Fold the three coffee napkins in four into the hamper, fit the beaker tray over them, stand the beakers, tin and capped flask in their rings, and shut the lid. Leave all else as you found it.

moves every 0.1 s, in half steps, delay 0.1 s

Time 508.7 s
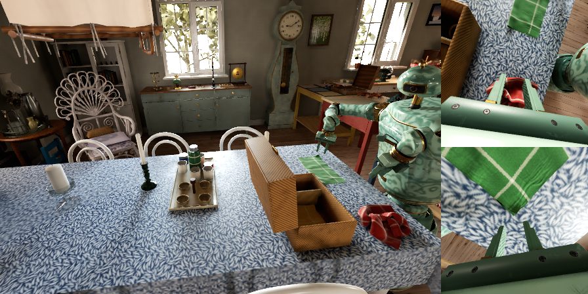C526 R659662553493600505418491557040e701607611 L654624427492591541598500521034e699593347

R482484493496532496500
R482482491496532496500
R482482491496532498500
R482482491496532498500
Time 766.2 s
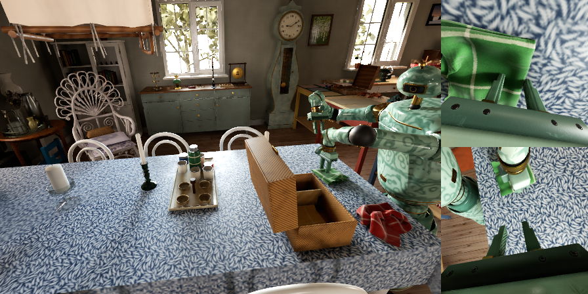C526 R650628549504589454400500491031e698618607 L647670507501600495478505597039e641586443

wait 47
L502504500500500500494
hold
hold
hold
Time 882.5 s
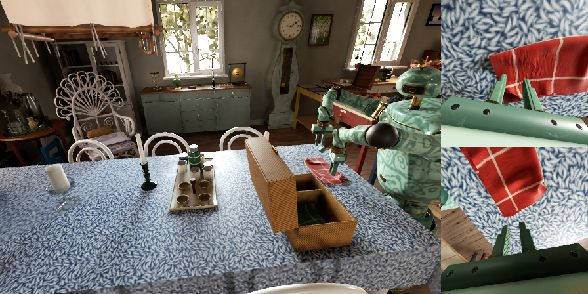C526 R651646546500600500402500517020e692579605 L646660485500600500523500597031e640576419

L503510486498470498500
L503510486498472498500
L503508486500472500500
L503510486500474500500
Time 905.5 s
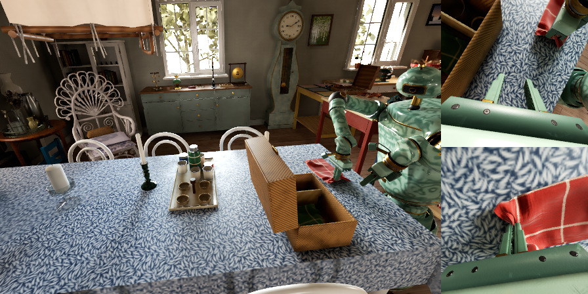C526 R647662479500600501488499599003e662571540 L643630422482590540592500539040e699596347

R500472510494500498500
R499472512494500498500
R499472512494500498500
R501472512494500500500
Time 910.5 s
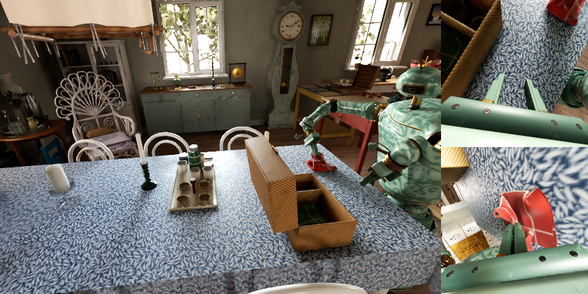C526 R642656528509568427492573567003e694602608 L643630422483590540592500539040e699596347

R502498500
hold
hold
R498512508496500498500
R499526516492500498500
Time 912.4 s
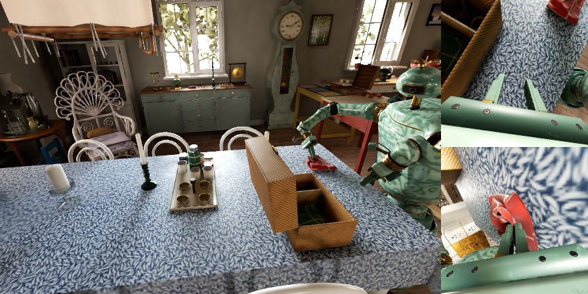C526 R641664535509566425493576565016e697607609 L643630422483590540592500539040e699596347

R502498500
hold
hold
R498500500
R490500506504500502500
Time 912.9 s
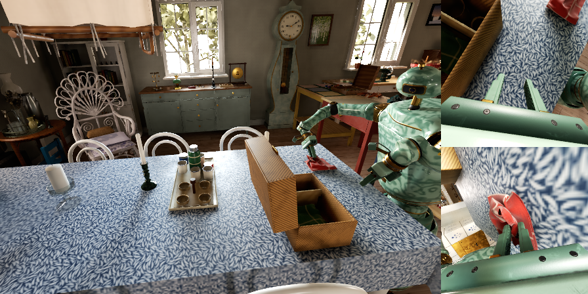C526 R641664535509565425493576565016e697607609 L643630422482590540592500539040e699596347

R482498511510500502500
R479498513512500501500
R479500515512500501500
R477500521516500503500
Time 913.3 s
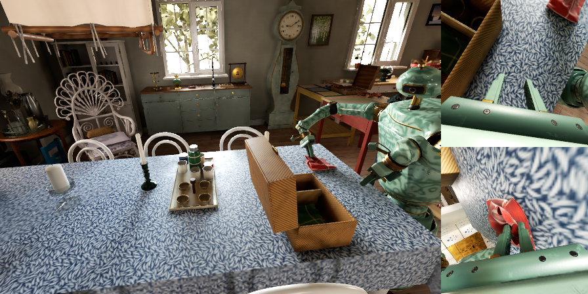C526 R637664537508570429492571570016e694605608 L643630422482590540592500539040e699596347

R475500525520500503500
R473500527520500503500
R475498527522500503500e481474489
R485490521524500503500e484466491
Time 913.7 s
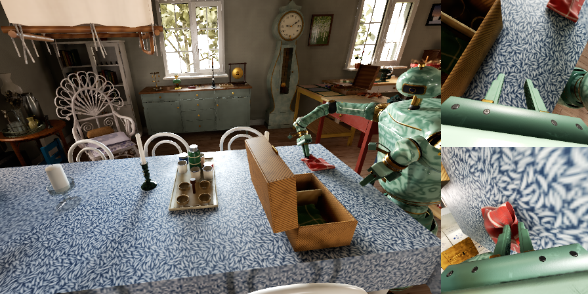C526 R632664542507578438491562578016e692602606 L643630422482590540592500539040e699596347

R493480516524500503500
R499476514526500505500
R501474512526500505500
R506474504522500503500
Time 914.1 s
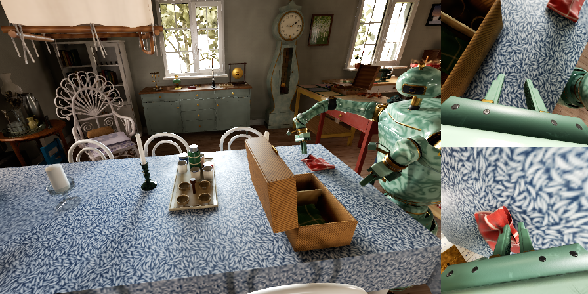C526 R630661546505588453490547588016e689595605 L643630422483590540592500539040e699596347

R514474493520500501500
R518474489520500501500
R518474489518500503500
R516474489518498503500
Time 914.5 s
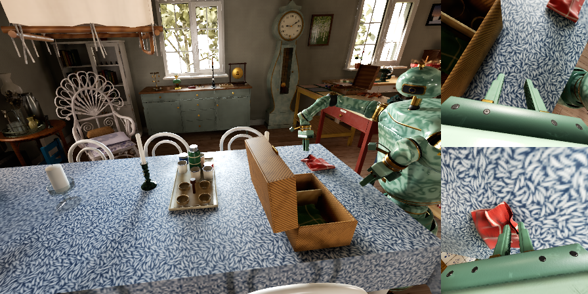C526 R632655545504595468489532594016e688588604 L643630422483590540592500539040e699596347

R516474489518498501500
R516474489518500501500
R518474489518500503500
R518474489518500503500
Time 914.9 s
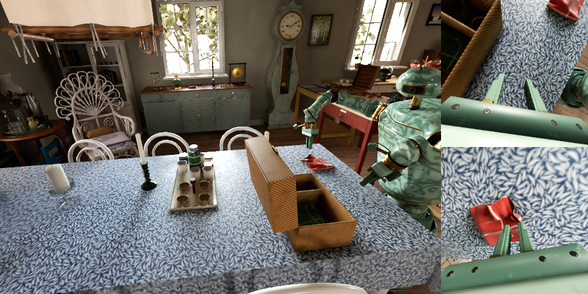C526 R636649543502598483488517598016e686579600 L643630422483590540592500539040e699596347

R516474489520500501500
R516474489520500501500
R516476489516500501500
R512484493510500502500
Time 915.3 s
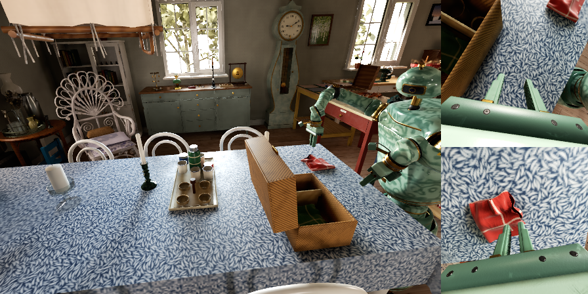C526 R639644540500600497488503599016e684572596 L643630422483590540592500539040e699596347

hold
hold
hold
R502498510498488504540
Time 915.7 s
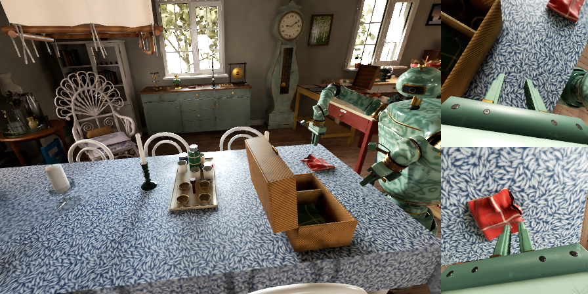C526 R640642540500600500488500599016e684571595 L643630422483590540592500539040e699596347

R505496520496474508540
R507496526494470508539
R507498526494470508500
R505498524494470510500
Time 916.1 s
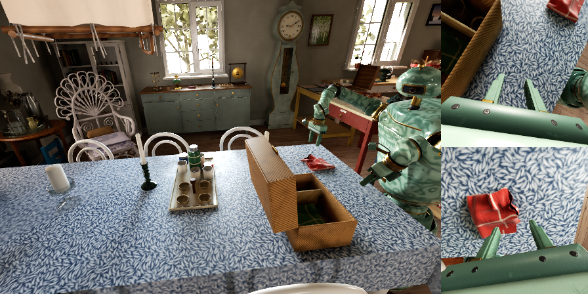C526 R641642543495600497474501597060e688573600 L643630422482590540592500539040e699596347

R505498522494470510500
R507498524496470510500
R507496524496472510500
R507496522494472508500
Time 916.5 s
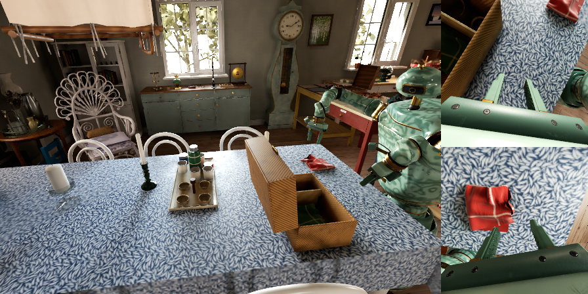C526 R642642548489599492453502588060e695578607 L643630422483590540592500539040e699596347

R507498522494470508500
R505498524494470510500
R507498522496474510500
R505498514498484506500
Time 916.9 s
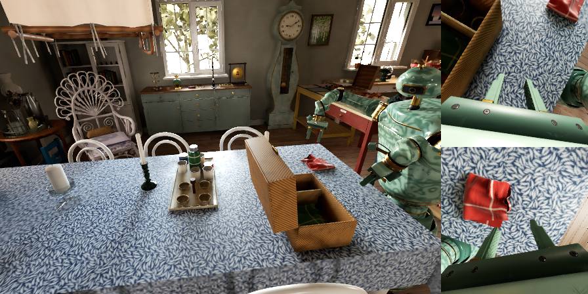C526 R643641553484598485434501575060e703583612 L643630422483590540592500539040e699596347

hold
hold
hold
R504504502494488502500
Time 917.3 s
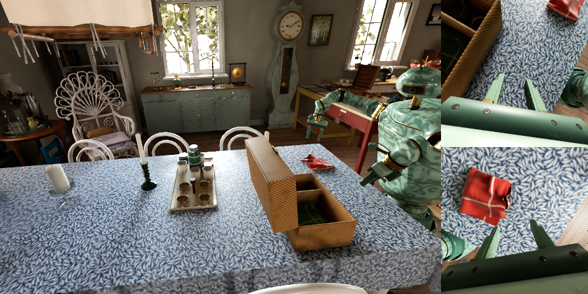C526 R644641555483597483429500570060e706585614 L643630422483590540592500539040e699596347

R508510504486478507500
R510512506484474507500
R510512504484472507500
R508512504484472507500
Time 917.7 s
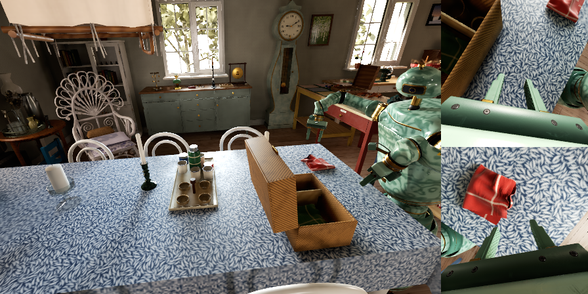C526 R645643556483594472419502558060e712590617 L643630422482590540592500539040e699596347

R510514504484474509500
R510514504484474509500
R510512506486474507500
R510512506486474507500
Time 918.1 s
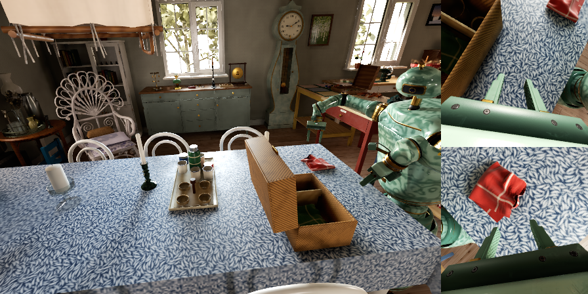C526 R647646557484590460410503543060e716593618 L643630422482590540592500539040e699596347

R512512505484474507500e516506503
R512512503484474507500
R510510504486474509500
R506508504492484504500
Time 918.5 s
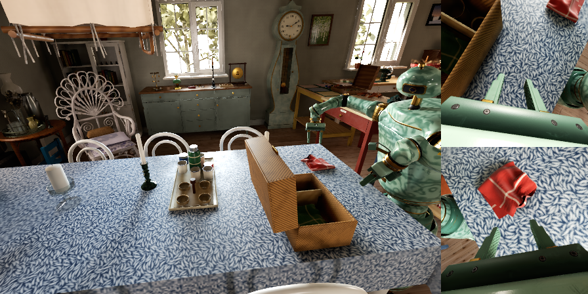C526 R649649558488584447403502524060e720595619 L643630422482590540592500539040e699596347

R502502502496494502500
hold
hold
L501504528496486496496
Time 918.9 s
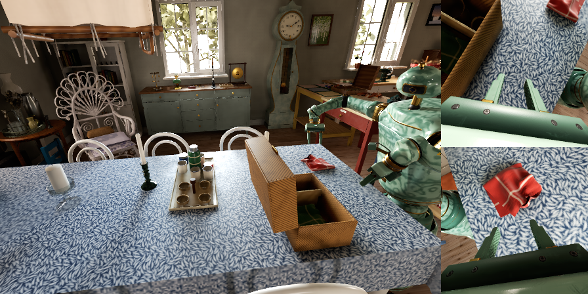C526 R650650558490582443401500517060e720596619 L643630422483590540592500539040e699596347

L503508556494472492500
L505510570492468490500
L505510568492468492500
L507510566492468492500
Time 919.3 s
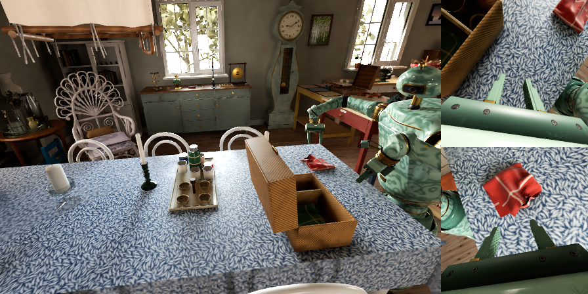C526 R650650558490582443401500517060e720596619 L643631431481593533584498554036e688591350

L507510566494468490500
L505510566494468490500
Re498500500 L505510566494468490500e419446576
L507510568492468492500e424444586
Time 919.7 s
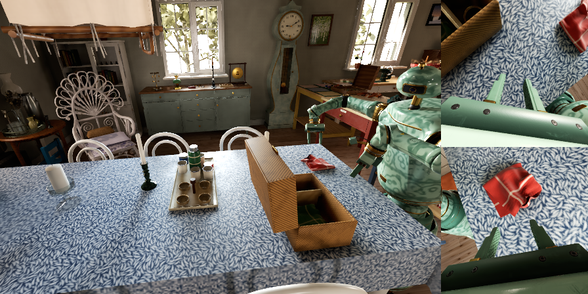C526 R650650558490582443401500517060e720596619 L644634447481596520567498574036e665578367

L507508568492468492500e432450591
L507510566494468490500
L507512566494468490500
L505516572496468490500
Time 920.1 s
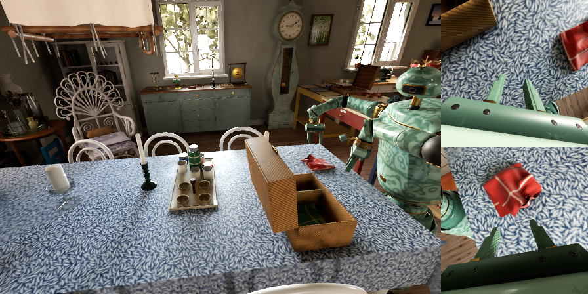C526 R650650558490582443401500517060e720596619 L646637462484598509547500588036e652568388

L504520580499468488500
L502524582501468488500
L500524580501468488500
L500524580499468488500
